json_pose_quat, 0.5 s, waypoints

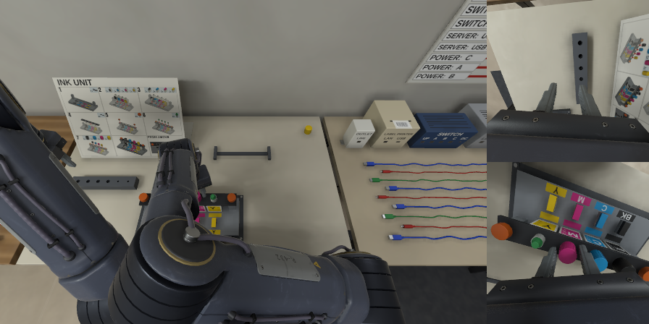R 328 149 904, 0 0 -100, -39 92 0, 38. L 379 526 972, 0 0 -100, 98 -18 0, 38. Base. Head 0 57. Camera 42 3 1545, 54 0 -84, 0 -100 0
{"right": {"position": [0.328, 0.149, 0.904], "rotation": [0.001, 0.200, -0.980, 0.000], "gripper": 0.038}, "left": {"position": [0.379, 0.526, 0.972], "rotation": [0.000, 0.767, 0.641, 0.001], "gripper": 0.038}, "base": [0.000, 0.000, 0.000], "head": [-0.002, 0.999]}

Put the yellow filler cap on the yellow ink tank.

{"right": {"position": [0.343, 0.129, 0.966], "rotation": [0.002, 0.199, -0.980, -0.001], "gripper": 0.043}, "left": {"position": [0.380, 0.526, 0.973], "rotation": [0.001, 0.768, 0.640, 0.000]}}
